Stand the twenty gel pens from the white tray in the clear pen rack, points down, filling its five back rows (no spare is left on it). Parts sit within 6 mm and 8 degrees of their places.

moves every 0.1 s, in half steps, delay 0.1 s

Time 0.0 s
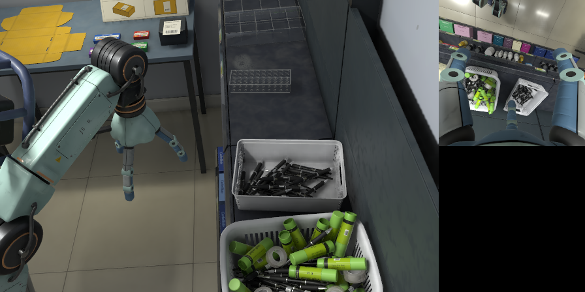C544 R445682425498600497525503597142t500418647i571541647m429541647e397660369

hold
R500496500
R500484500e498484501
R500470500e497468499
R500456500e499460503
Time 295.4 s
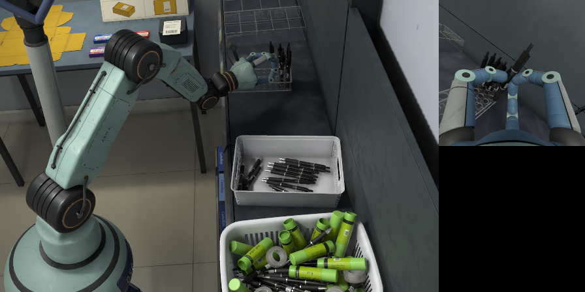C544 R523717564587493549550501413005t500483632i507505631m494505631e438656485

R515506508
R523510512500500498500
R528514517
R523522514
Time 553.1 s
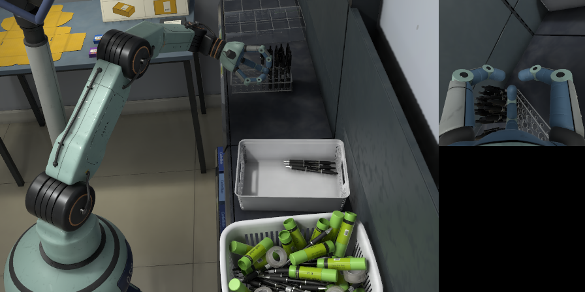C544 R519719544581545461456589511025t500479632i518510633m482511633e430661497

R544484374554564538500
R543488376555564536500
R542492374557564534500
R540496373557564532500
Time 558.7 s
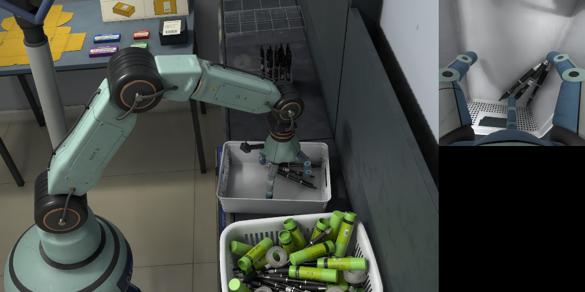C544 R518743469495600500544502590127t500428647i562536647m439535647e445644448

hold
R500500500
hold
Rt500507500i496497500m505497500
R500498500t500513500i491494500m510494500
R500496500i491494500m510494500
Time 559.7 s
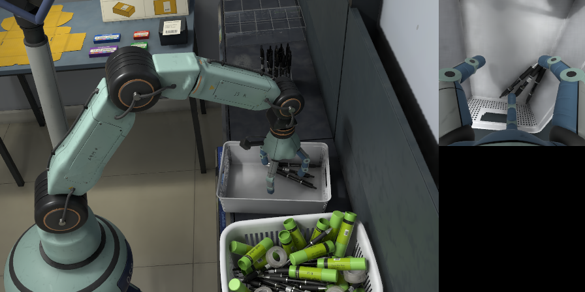C544 R518740469495600500543502590094t500442647i547527647m455526647e444644448

R502466500t500507500i490494499m510494496
R502462502500496500500t500508500i490494495m510494492
R504464502500488500500t500508500i490494491m511494488
R506468503500480500500t500510496i489493487m511494489
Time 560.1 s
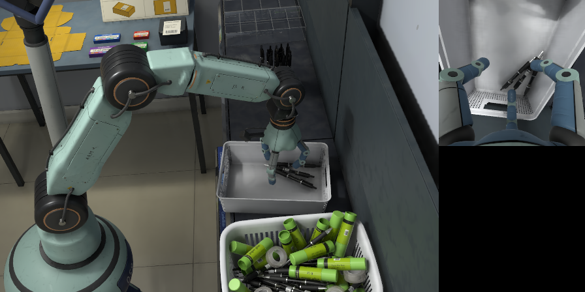C544 R518732469495600500540502592068t500451647i535520643m468518640e442642447

R510476505500468500500t500512492i490494490m510495493
R511482507502458500500t500512489i491495494m509495497
R513488507502454500500t500512489i491495498m505497499
R513490507502452498500t500510493i495497499m505497500
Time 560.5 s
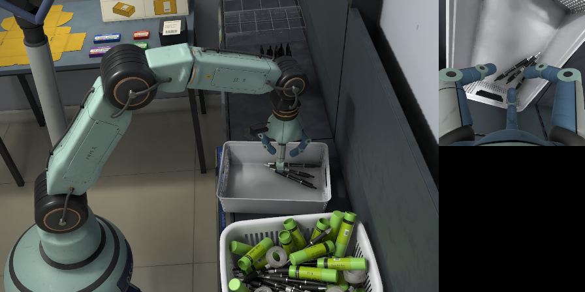C544 R521728471495600500512501599041t500466636i523513633m478513633e443643448

R513488509502450498500t500508497i496498500
R513488509502450498500t500506499i498499500m502499500
R513488507500452498500t500505500
R513488507500452498500t500504500
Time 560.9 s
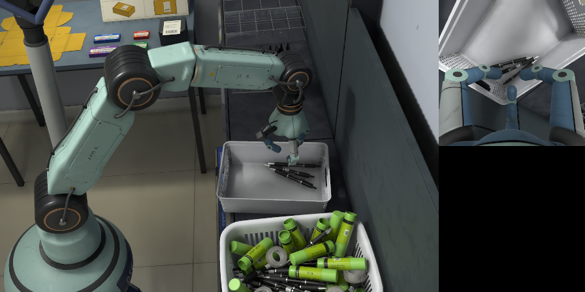C544 R524725472497600500475500597030t500475633i519511633m481511633e444644449

R515488508502450498500t500503500
R513490507502450500500
R513490507500452500500
R513490507500450498500
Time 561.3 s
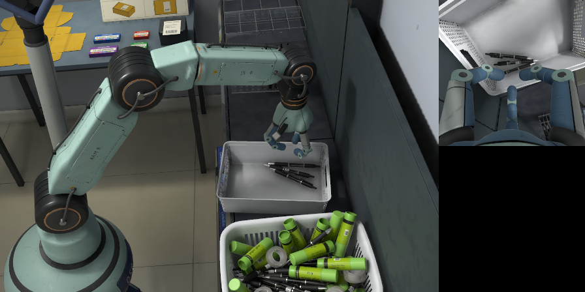C544 R527723474498600500441499581028t500478633i519511633m481511633e446646450

R513488507500450498500
R513488507500452498500
R513490507500456498500
R512492505500462498500
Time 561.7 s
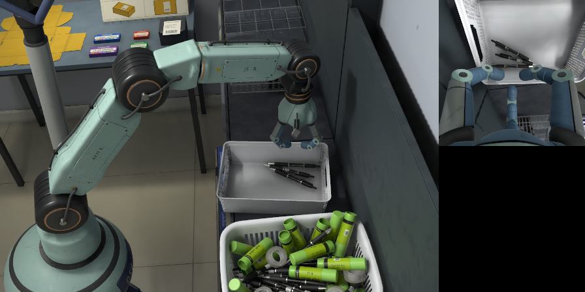C544 R530720476500600500416500555028t500478633i519511633m481511633e448647450

R508494505500474500500
R504496502500484500500
R502498502
hold
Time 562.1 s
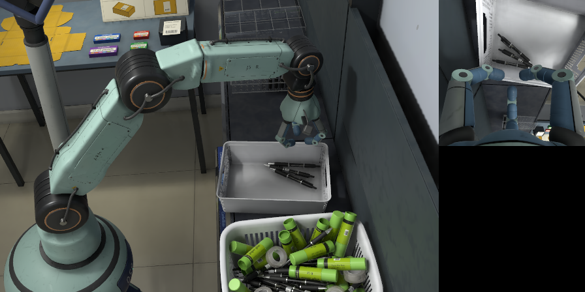C544 R531719476500600500409500542028t500478633i519511633m481511633e449648451

R500500500500500500500
hold
R498502498
R492512495
R483526490
R470546483
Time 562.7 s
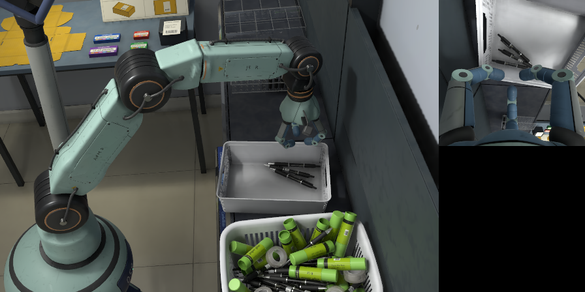C544 R530721476500600500409500542028t500478633i519511633m481511633e447646450

R456564475
R449572472
R447576472500498500500
R454574475
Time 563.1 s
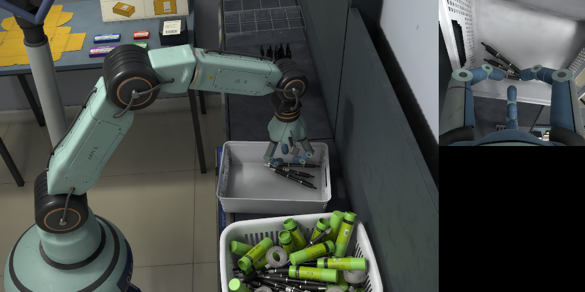C544 R520735471500600500409500542028t500478633i519511633m481511633e442642447

R464572480
R479558490
R490542495
R498526498
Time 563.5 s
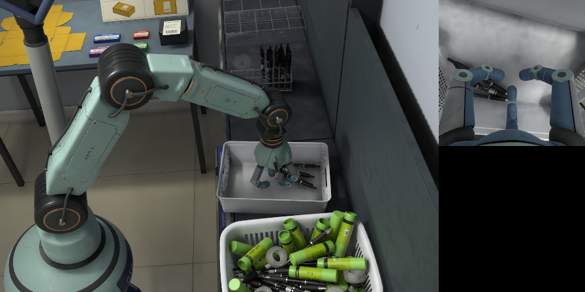C544 R514749467500600500409500542028t500478633i519511633m481511633e442642447

R500516500
hold
hold
hold
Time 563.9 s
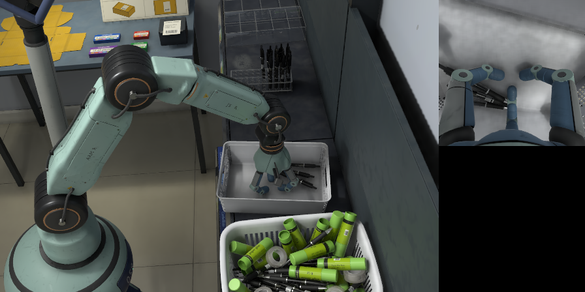C544 R514752467500600500409500542028t500478633i519511632m481511632e443643447

R502504500
R506504501
R510504501
R518504502
R524504503
R526504503m499499501
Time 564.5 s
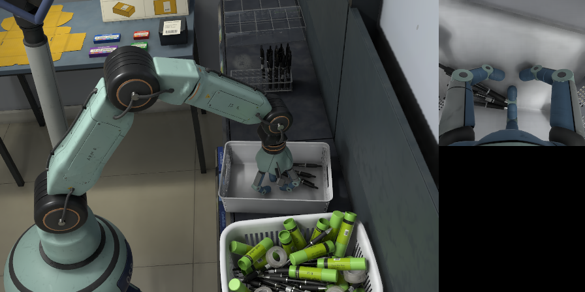C544 R516752467500600500409500542027t500478632i519511632m482511632e445644448

R526504503
R524502503
R518500500
R510498499i500500501m498500501
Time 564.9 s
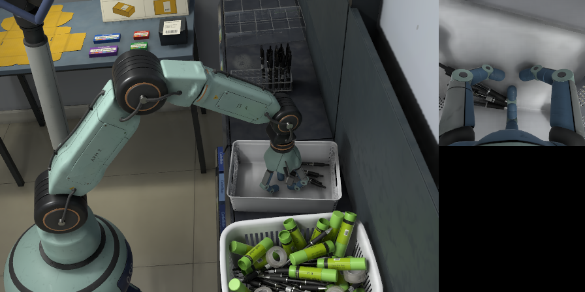C544 R521752468500600500409500542027t500478632i519511632m482511632e448647448

R504496500
R502496502m499500501
R502496500
R500498500m501500500
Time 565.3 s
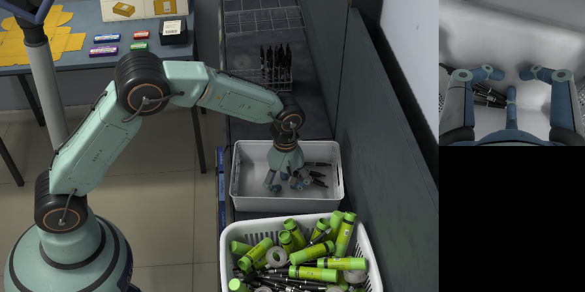C544 R522751468500600500409500542028t500478633i519511633m480511633e449647448

R500498500
hold
hold
R500490500t500494500i505503500m495503500
R500480500t500488503i515509508m485509508
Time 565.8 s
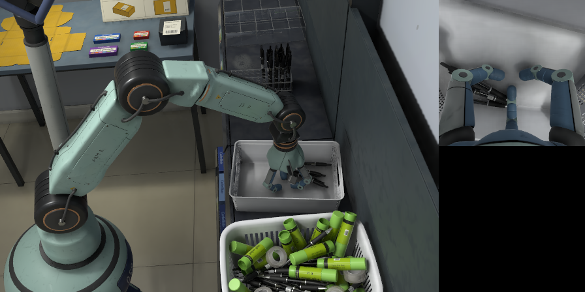C544 R522751468500600500409500542028t500478633i519511633m481511633e448647448

R502474500t500481511i523513513m477514513
R504472500502498502500t500469513i528516511m473516511
R508478501502496504500t500469509i525514506m475515506
R508486503500494504500t500478504
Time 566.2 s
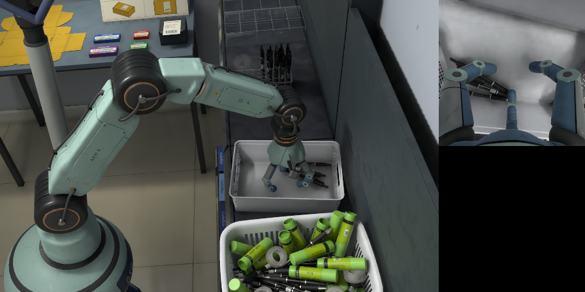C544 R522745468499600500409499541083t500452645i544525646m456525646e447646447

R508492503500492504500
R510494503500492504500t500496500
R510494501502494504500
R510494503502494504500
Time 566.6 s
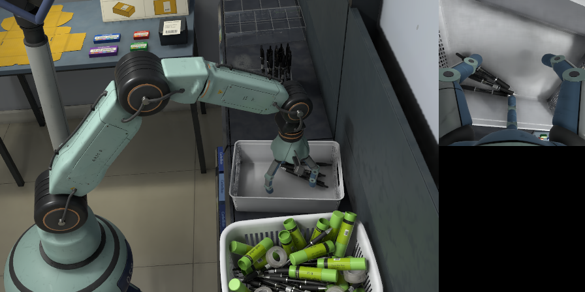C544 R524743468496600500407496536112t500436647i556532646m444533646e449648448

R510494503500492504500
R510494503500492504500
R510494503502492504500
R510494501502492504500
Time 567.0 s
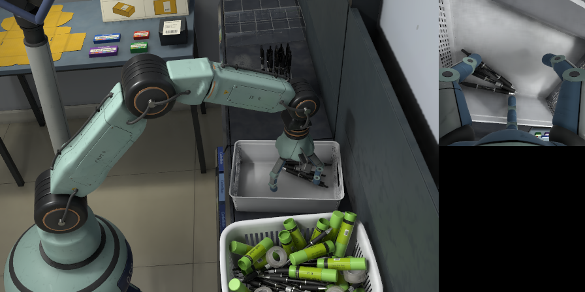C544 R526742469493600500405493530113t500435647i556532646m444533646e452650448

R510494501502492504500
R510494503502494502500
R508494503502494502500
R508494503500492504500
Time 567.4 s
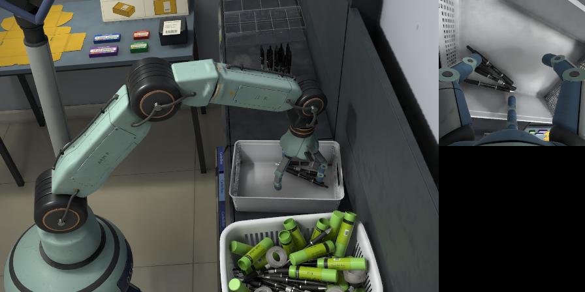C544 R528740469491600501404491525113t500435647i556532646m444533646e454652449

R510496501500492504500
R512494503502494504500
R510494503502492504500
R508494501502492502500
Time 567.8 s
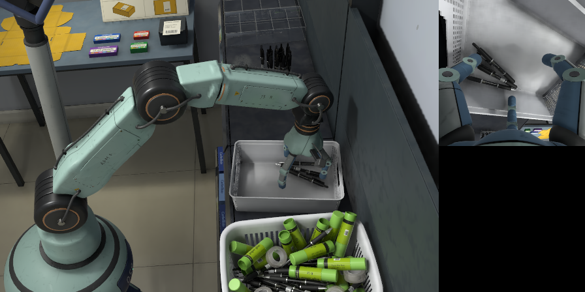C544 R530739470487599501403487519113t500435647i556532646m444533646e457656449

R510494501502492502500
R508496501502494502500
R508502503502494502500
R506506501502496502500
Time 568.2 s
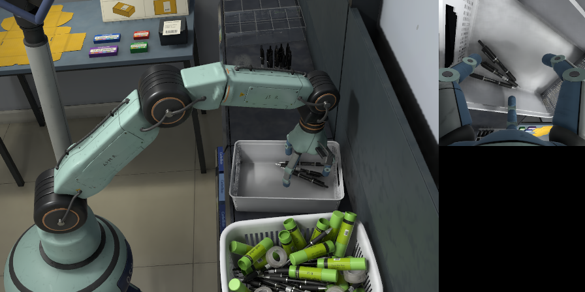C544 R532738470486599502402486514113t500435647i556532646m444533646e459658450

R504512500
R500516500
R498516500
R500512500
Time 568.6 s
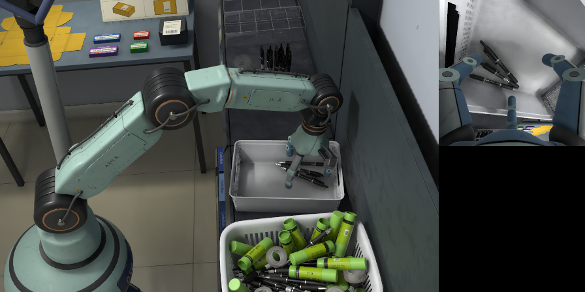C544 R533741471485599502402485512113t500435647i556532646m444533646e460659450

R502510500
R500510500
R500514500
R498516498
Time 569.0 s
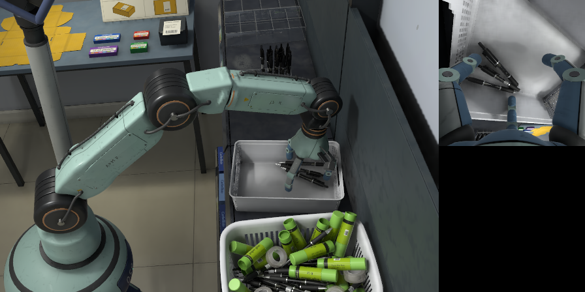C544 R533743471485599502402485512113t500435647i556532646m444533646e461660450

R494512495500502500500
R491504491500506500500
R486500484500508500500
R480500478500508500500
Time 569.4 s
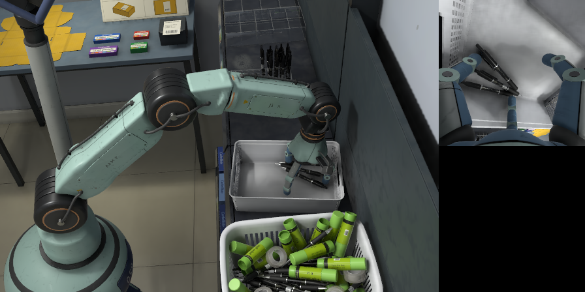C544 R531745469485599503402485515113t500435647i556532646m444533646e459658449

R476500477
R476498479500502500500
R485490486
R493484493
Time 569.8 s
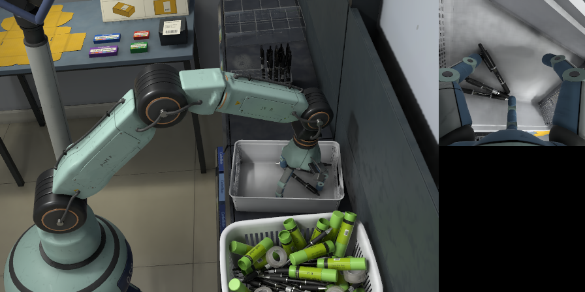C544 R527745465485599503403485518113t500435647i556532646m444533646e456653446

R498482500
R500484500
R502490500
hold
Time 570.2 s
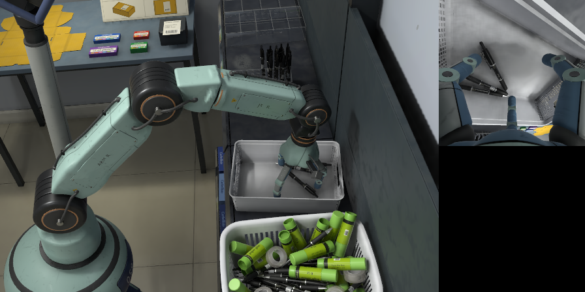C544 R526741464485599503403485518113t500435647i556532646m444533646e455652446

hold
hold
Rt500515500i489494500m511494500
R498498500
R500496500i489494500m511494500
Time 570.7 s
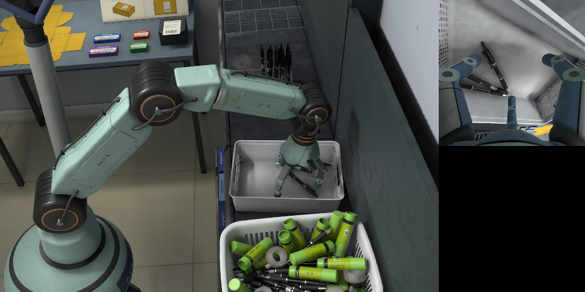C544 R526741464485599503403485518102t500442647i551530646m448530646e455652446

R500494500t500504500i489494500m511494500
R500492500i489494497m510494498
R500490500t500502500i490494494m510494495
R500488500t500505500i489494488m510494490
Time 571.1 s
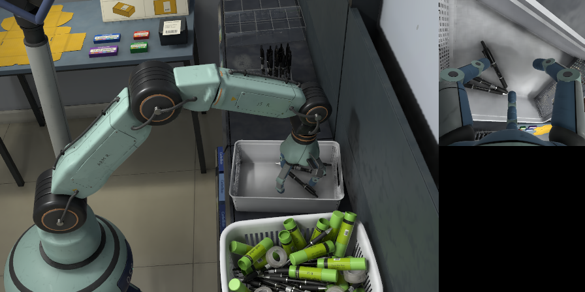C544 R526739464485599503403485518076t500450647i538522645m461523645e454652446

R500484500t500511494i490494489m511493488
R500480500t500512491i490494492m510494491
R500478500t500511488i491494496m509494495
R500474502t500512491i492495499m508495499
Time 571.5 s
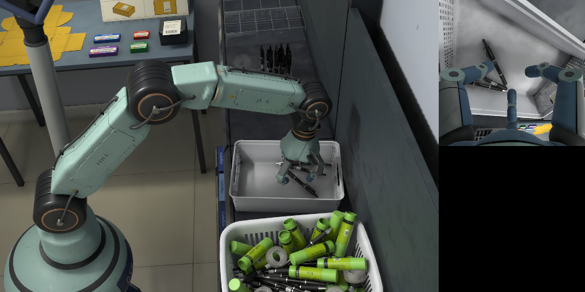C544 R526736464485599503403485518049t500462640i526515633m474515634e453651446

R502472502500502500500t500509494m505497499
R503474506498504498500t500507497m503498500
R505476511498508496500t500505499
R506476517496512496500t500505500
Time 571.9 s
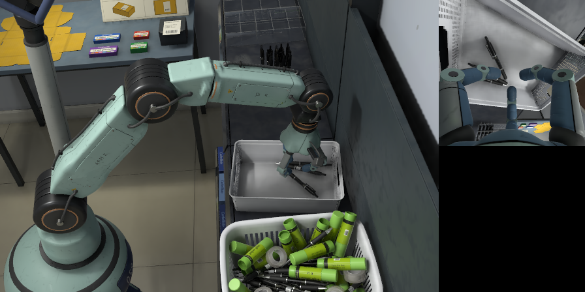C544 R527730465486599503403486521032t500473633i519511633m480511633e452650446

R506476521497514494500t500502501
R507478525497516492500t500503500
R509478527497516492500
R509478527497516492500
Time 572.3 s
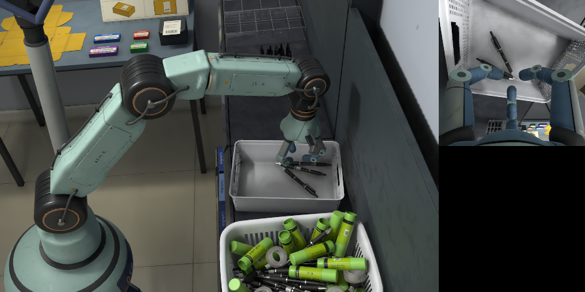C544 R528725470492600501406492532029t500476633i519511633m480511633e450649448

R509478527497518490500
R510480523499516490500
R508484519501512494500
R505488513500510496500
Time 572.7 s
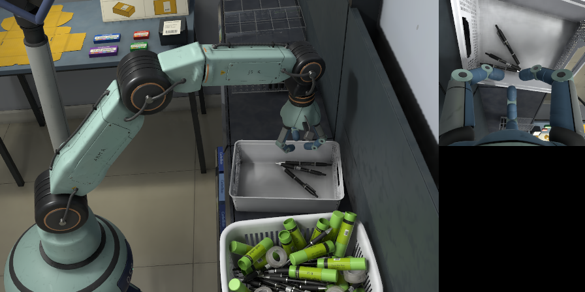C544 R531720475498600500410498543028t500478633i519511633m480511633e449648450

R503494508498506496500
R502496504
R500498502500502500500
R500500500
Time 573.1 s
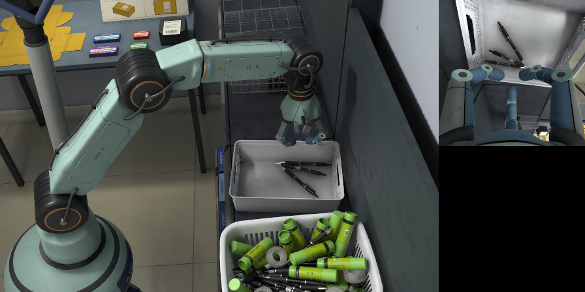C544 R531719477501600500411501546028t500478633i519511633m480511633e449648451

hold
R500502498m501500500
R501514494500498500500t500502499i497498498m504498498
R503530488t500503500i498499500m503499500
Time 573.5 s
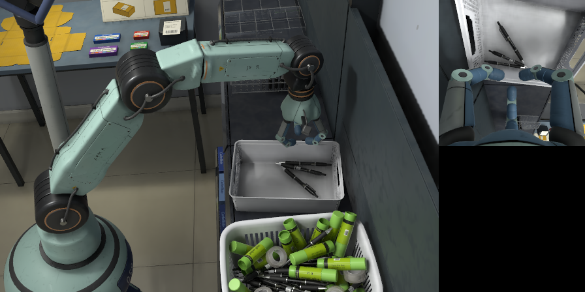C544 R531720476500600500411500546027t500478632i518510633m481511633e449648451

R509554477500496500500t500502499i496498498m503498498
R513574469500494500500t500502501i499500501m500500501
R512586465500494500500t500502499i497499499m503498499
R510586467500496500500t500499501i501500501m499500501
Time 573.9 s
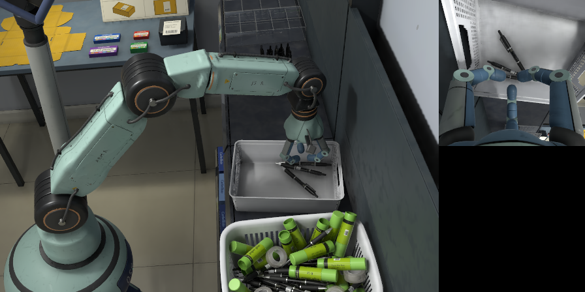C544 R533735470500600500410500543021t500481632i516509632m484509632e452651449

R507578475500496500500t500500501
R504564484t500500501m499501501
R501546492
R500530498
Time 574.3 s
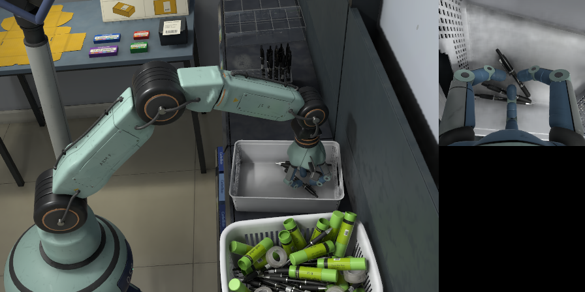C544 R534749466500600500409500542022t500481633i516509632m483510633e456654448

R500518500
R500510500
R500506502
Rt500498501
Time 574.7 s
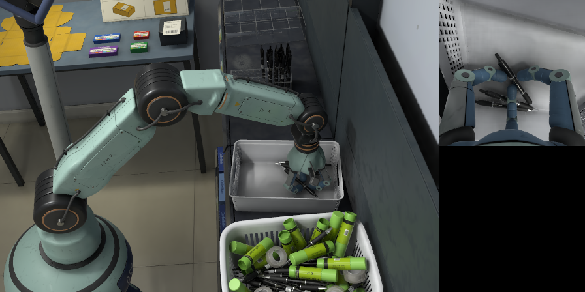C544 R535751466500600500409500542021t500482631i517509632m483510633e457655448

hold
Rt500497502
R500504500t500501502i497499500m503498500
Rt500503502i496498500m504497500
